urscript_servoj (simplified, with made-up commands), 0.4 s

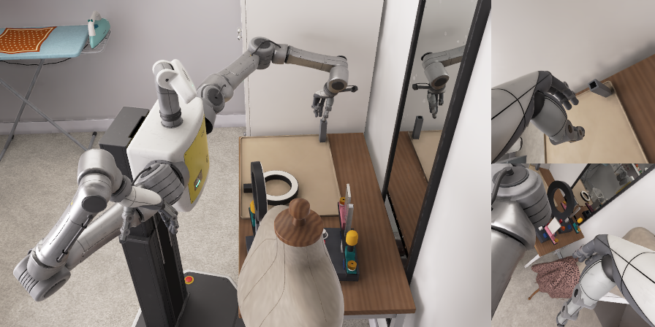R joints 124 146 -65 125 -46 113 158, 129 -426 571, -3 -23 -97, 76 63 -17, 104, tips 9 -10 133, 25 112 135, 7 113 135, -11 113 131. L joints 44 87 -55 72 -102 98 -69, 468 645 202, -9 -28 -96, 50 -84 20, 42, tips 14 -21 134, 26 -80 135, 7 -80 135, -11 -44 71. Torso joints 790. Base. Camera 588 -1190 1515, -19 73 -65, 98 22 -4
right: servoj([2.1682, 2.5455, -1.1427, 2.1763, -0.8063, 1.9756, 2.7647])
right: rq_move(0)
right: set_thumb([0.009, -0.010, 0.133])
right: set_index([0.025, 0.112, 0.135])
right: set_middle([0.007, 0.113, 0.135])
right: set_ring([-0.011, 0.113, 0.131])
left: servoj([0.7600, 1.5216, -0.9617, 1.2527, -1.7825, 1.7168, -1.2112])
left: rq_move(151)
left: set_thumb([0.014, -0.021, 0.134])
left: set_index([0.026, -0.080, 0.135])
left: set_middle([0.007, -0.080, 0.135])
left: set_ring([-0.011, -0.044, 0.071])
set_torso([0.790])
set_base([0.000, 0.000, 0.0000])

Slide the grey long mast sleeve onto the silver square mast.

left: servoj([0.7740, 1.4926, -1.0311, 1.1832, -2.0229, 1.5958, -1.3844])
left: rq_move(152)
left: set_index([0.026, -0.079, 0.135])
left: set_middle([0.007, -0.080, 0.136])
left: set_ring([-0.011, -0.044, 0.072])
set_base([0.000, 0.000, -0.0003])
